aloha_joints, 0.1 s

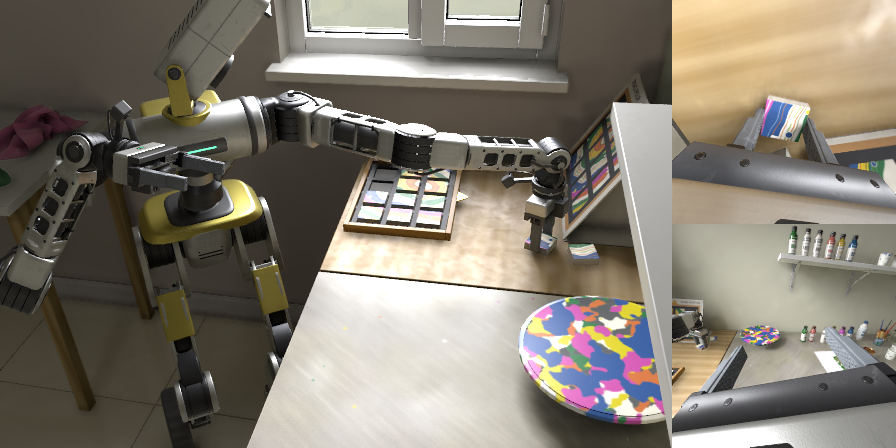R joints 64 31 -24 130 -121 68 9, 432 -43 401, 65 76 -7, 74 -60 31, 110. L joints 90 33 104 47 80 80 133, 365 673 21, 0 0 -100, -52 85 0, 53. Torso joints 288. Base. Camera 1419 -150 946, -79 26 -56, 35 94 -6
[1.576, 0.570, 1.821, 0.823, 1.394, 1.391, 2.317, 0.48, 1.110, 0.547, -0.418, 2.274, -2.120, 1.188, 0.154, 1.00, 0.288, 0.000, 0.000, 0.000]

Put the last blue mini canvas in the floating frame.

[1.607, 0.560, 1.798, 0.841, 1.382, 1.411, 2.310, 0.46, 1.109, 0.548, -0.417, 2.275, -2.119, 1.188, 0.153, 1.00, 0.288, 0.000, 0.000, 0.000]
